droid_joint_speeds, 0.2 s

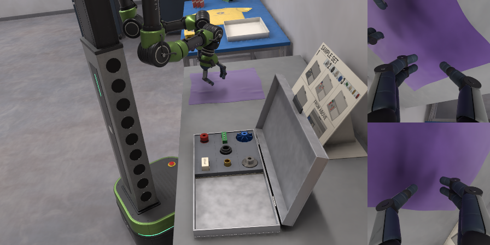R joints -16 -15 107 9 -110 21, 362 -138 70, 34 0 -94, 94 -7 34, 44, tips 0 -31 145, 12 30 147, -12 30 147. L joints -34 0 96 -18 -109 -48, 407 6 90, 11 -30 -95, -17 93 -31, 43, tips 0 31 146, 12 -30 146, -12 -30 147. Torso joints 761. Base. Camera -433 -1416 778, 35 77 -53, 87 -48 -12

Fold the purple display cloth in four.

[0.12, 0.31, -0.34, -0.56, -0.01, -1.29, 0.65, 0.000, 0.000, 0.000, 0.000, 0.000, 0.000, 0.000, 0.000, 0.000, -0.08, -0.18, 0.08, 0.68, -0.07, 1.87, 0.66, 0.000, 0.000, 0.000, 0.000, 0.000, 0.000, 0.000, 0.000, 0.000, 0.000, 0.000, 0.000, 0.00]
